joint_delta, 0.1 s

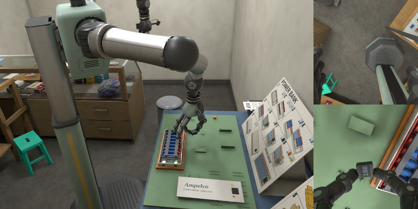R joints 95 61 -121 118 -65 -10 -33, 413 -320 77, 0 0 -100, -100 5 0, 21, tips 0 -21 144, 23 84 142, 0 18 146, -23 80 144. L joints -28 133 30 130 -61 25 -113, 414 298 302, 0 0 -100, 0 -100 0, 126, tips 0 76 145, 23 -74 147, 0 -74 147, -23 -74 147. Torso joints 796. Base. Camera 0 -1123 735, 26 83 -50, 94 -34 -7

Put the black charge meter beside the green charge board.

R492589491561496460545485t500508497i500496502m500487495r500498501 L500501500500500500500500
